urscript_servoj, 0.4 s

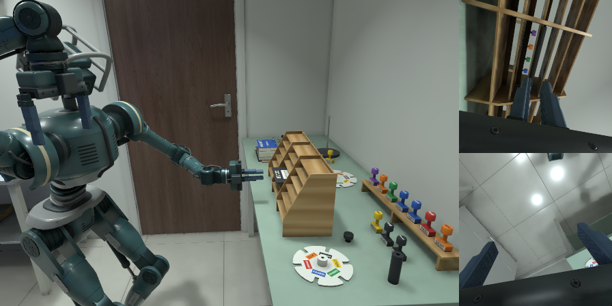R joints -8 136 37 88 -42 109 -154, 356 -323 447, 0 0 -100, 0 100 0, 110. L joints 31 39 -48 100 -40 -61 -3, 618 283 117, 95 30 1, -1 0 100, 14. Torso joints 323. Base. Camera 878 -765 594, -33 88 -33, 94 33 -4
servoj([-0.1462, 2.3796, 0.6519, 1.5421, -0.7293, 1.8955, -2.6838]) # right
rq_move(0) # right
servoj([0.5438, 0.6882, -0.8446, 1.7500, -0.7046, -1.0583, -0.0519]) # left
rq_move(222) # left
set_torso([0.323])
set_base([0.000, 0.000, 0.0000])

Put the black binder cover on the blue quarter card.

servoj([0.5846, 0.6671, -0.8390, 1.6662, -0.6945, -0.9986, -0.0438]) # left
set_base([0.000, 0.000, 0.0003])
